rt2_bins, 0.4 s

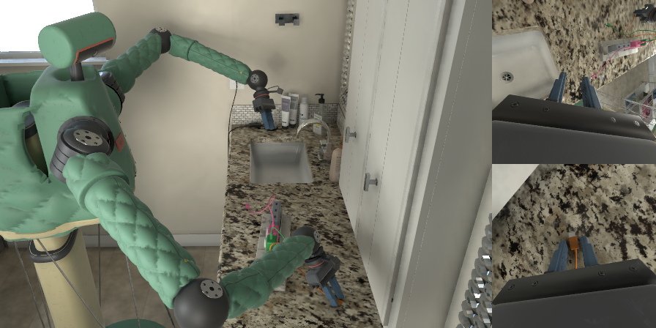R 779 -418 17, 39 -42 -82, -72 -69 1, 27. L 723 351 249, 14 -58 -80, -64 -68 37, 30. Base. Camera 372 -1354 1074, 12 86 -50, 99 -15 -2

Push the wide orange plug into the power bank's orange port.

0 128 128 127 128 128 130 255 128 128 128 128 128 128 186 128 128 128
